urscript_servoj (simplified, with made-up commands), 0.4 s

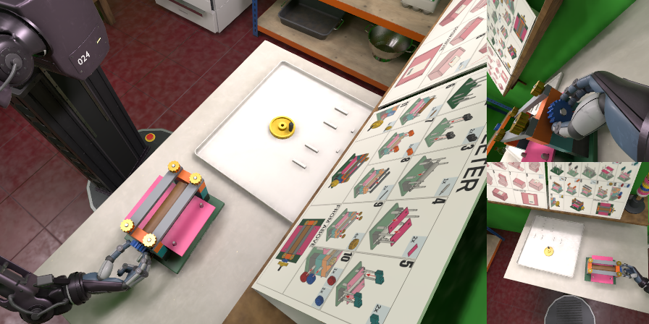R joints 13 81 -56 76 24 59 140, 409 -363 89, 16 99 0, 97 -16 -18, 34, tips 12 16 105, 22 62 106, 5 62 106, -8 34 50, -18 34 45. Torso joints 612. Base. Camera 717 -426 802, -22 43 -88, 92 38 -4
servoj([0.2229, 1.4141, -0.9724, 1.3334, 0.4117, 1.0322, 2.4475])
rq_move(147)
set_thumb([0.012, 0.016, 0.105])
set_index([0.022, 0.062, 0.106])
set_middle([0.005, 0.062, 0.106])
set_ring([-0.008, 0.034, 0.050])
set_little([-0.018, 0.034, 0.045])
set_torso([0.612])
set_base([0.000, 0.000, 0.0000])

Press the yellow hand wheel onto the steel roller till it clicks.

servoj([0.2226, 1.4147, -0.9723, 1.3317, 0.4126, 1.0339, 2.4475])
rq_move(0)
set_thumb([0.012, -0.010, 0.103])
set_index([0.020, 0.087, 0.105])
set_middle([0.005, 0.087, 0.105])
set_ring([-0.008, 0.034, 0.053])
set_little([-0.017, 0.033, 0.048])
set_base([0.000, 0.000, 0.0002])
